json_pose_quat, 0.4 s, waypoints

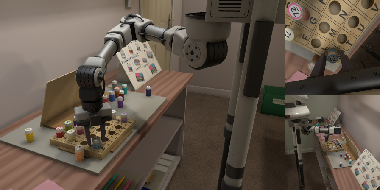R 559 158 67, 0 -1 -100, -79 -62 1, 36. Base. Camera 188 767 525, 29 -87 -39, -95 -31 -1
{"arm": {"position": [0.559, 0.158, 0.067], "rotation": [0.004, 0.899, -0.437, 0.002], "gripper": 0.036}, "base": [0.000, 0.000, 0.000]}

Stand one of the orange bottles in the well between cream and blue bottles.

{"arm": {"position": [0.562, 0.161, 0.098]}}
